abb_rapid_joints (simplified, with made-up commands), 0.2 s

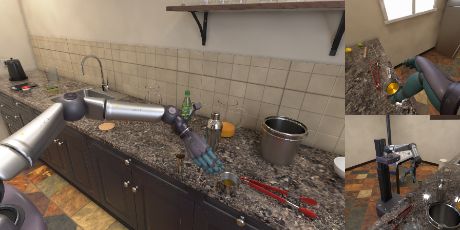R joints -23 82 -77 71 26 51 129, 649 -298 167, 48 -50 -72, -72 -70 0, 96, tips 15 -13 123, 21 105 124, 4 107 125, -13 107 122, -28 102 104. Torso joints 806. Camera 61 -505 638, 74 51 -44, 57 -82 1
MoveAbsJ [-23.3,81.6,-77.2,70.7,26.2,50.6,129.0], v10, fine, tool0;
g_MoveTo 96.0;
Set_thumb [14.9,-12.8,122.6];
Set_index [20.8,105.3,124.3];
Set_middle [4.1,106.5,125.3];
Set_ring [-12.6,106.8,121.6];
Set_little [-27.7,101.8,103.6];
Set_torso [806.2];

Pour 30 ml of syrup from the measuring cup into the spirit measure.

Stop;
